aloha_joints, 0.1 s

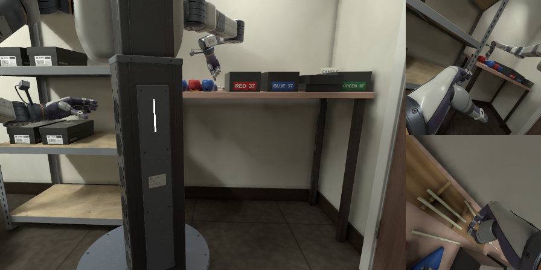R joints 88 66 -87 64 63 -84 29, 551 -626 893, -42 -9 -90, 75 -60 -29, 0, tips 16 40 122, 17 50 122, 6 43 72, -10 40 64, -21 39 58. L joints -37 37 -4 115 131 -57 -46, 238 122 764, -30 -93 -23, -87 36 -34, 96, tips 15 12 123, 21 -106 124, 4 -106 125, -13 -107 122, -28 -104 102. Torso joints 603. Base. Camera -727 171 854, 85 -47 -21, -49 -87 0
[-0.642, 0.651, -0.069, 2.010, 2.282, -0.992, -0.801, 1.00, 0.015, 0.012, 0.123, 0.021, -0.106, 0.124, 0.004, -0.106, 0.125, -0.013, -0.107, 0.122, -0.028, -0.104, 0.102, 1.543, 1.149, -1.524, 1.119, 1.102, -1.458, 0.507, 0.00, 0.016, 0.040, 0.122, 0.017, 0.050, 0.122, 0.006, 0.043, 0.072, -0.010, 0.040, 0.064, -0.021, 0.039, 0.058, 0.603, 0.000, 0.000, 0.000]

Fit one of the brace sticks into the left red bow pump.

[-0.643, 0.652, -0.068, 2.011, 2.282, -0.992, -0.802, 1.00, 0.015, 0.012, 0.123, 0.021, -0.106, 0.124, 0.004, -0.106, 0.125, -0.013, -0.107, 0.122, -0.028, -0.104, 0.102, 1.532, 1.100, -1.525, 1.021, 1.099, -1.431, 0.459, 0.03, 0.015, 0.033, 0.124, 0.015, 0.060, 0.125, 0.006, 0.044, 0.074, -0.010, 0.041, 0.066, -0.021, 0.039, 0.060, 0.603, 0.000, 0.000, 0.000]
